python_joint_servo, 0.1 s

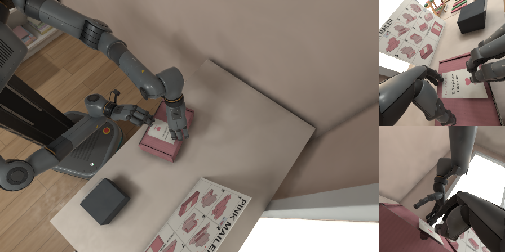R joints 36 20 -79 83 -57 -84 110, 577 32 110, 84 -10 -53, 53 -7 85, 16, tips 17 30 123, 25 63 124, 6 62 125, -13 40 67. L joints 54 17 -34 64 52 -76 -31, 679 50 96, -2 21 -98, -41 89 20, 83, tips 17 3 124, 28 -96 125, 6 -97 125, -17 -96 121. Torso joints 616. Base. Camera 805 -255 878, -9 37 -92, 97 25 1
right.servo_j([0.629, 0.356, -1.385, 1.444, -0.993, -1.458, 1.915])
right.gripper.move(0.016)
right.move_thumb(0.017, 0.030, 0.123)
right.move_index(0.025, 0.063, 0.124)
right.move_middle(0.006, 0.062, 0.125)
right.move_ring(-0.013, 0.040, 0.067)
left.servo_j([0.939, 0.293, -0.598, 1.119, 0.915, -1.332, -0.537])
left.gripper.move(0.083)
left.move_thumb(0.017, 0.003, 0.124)
left.move_index(0.028, -0.096, 0.125)
left.move_middle(0.006, -0.097, 0.125)
left.move_ring(-0.017, -0.096, 0.121)
torso.move(0.616)
base.move(0.000, 0.000, 0.000)

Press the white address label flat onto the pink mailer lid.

right.servo_j([0.622, 0.423, -1.373, 1.523, -0.958, -1.400, 1.897])
right.gripper.move(0.017)
right.move_index(0.025, 0.063, 0.125)
right.move_middle(0.006, 0.063, 0.125)
right.move_ring(-0.013, 0.040, 0.066)
left.servo_j([0.947, 0.285, -0.610, 1.096, 0.909, -1.330, -0.536])
left.gripper.move(0.085)
left.move_thumb(0.017, 0.002, 0.124)
left.move_index(0.028, -0.099, 0.124)
left.move_middle(0.006, -0.098, 0.125)
